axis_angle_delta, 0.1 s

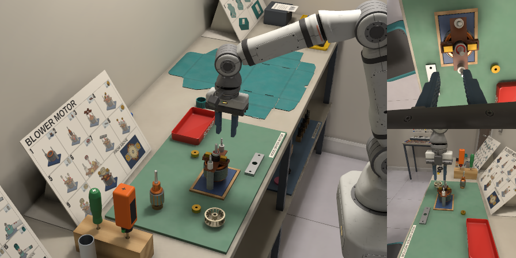R 523 18 181, 0 0 -100, 97 -25 0, 34. Camera 421 1345 1067, 12 -82 -55, -99 -14 0

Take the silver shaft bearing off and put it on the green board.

position: 2.4 2.0 -1.1; rotation: 0.97 -0.23 0.01 0.3
